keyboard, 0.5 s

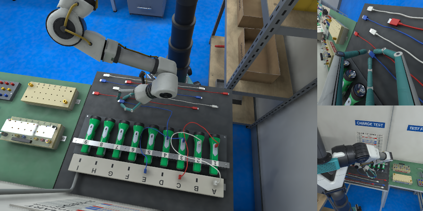R -177 776 386, -71 69 15, 68 72 -14, 25, tips 0 -19 200, 16 9 199, -17 9 200. Base. Camera 1594, 0 91 42, 100 0 0

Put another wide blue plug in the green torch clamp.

> f3 x6 thumb 0 5 0 index -3 -2 0 middle 5 -2 0
